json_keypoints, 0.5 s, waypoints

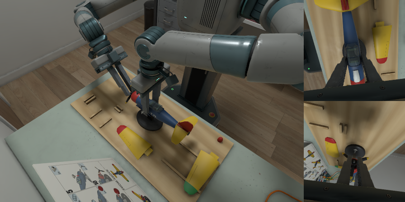R 546 -17 903, 3 71 -70, -100 -3 -6, 16. L 545 95 909, 0 0 -100, 100 1 0, 42. Base. Camera 833 349 1427, -47 -40 -79, -67 74 2
{"right": {"points": [543.2, -101.7, 987.5, 564.1, -16.1, 904.1, 528.3, -17.1, 901.8]}, "left": {"points": [544.4, 95.0, 1028.5, 575.6, 95.8, 908.6, 514.0, 95.1, 908.4]}, "base": [0.0, 0.0, 0.000]}

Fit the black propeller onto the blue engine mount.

{"right": {"points": [543.3, -95.1, 987.5, 556.1, -9.7, 903.6, 536.1, -10.3, 902.3]}, "left": {"points": [544.4, 95.2, 1028.8, 568.5, 96.0, 908.9, 521.2, 95.5, 908.7]}}
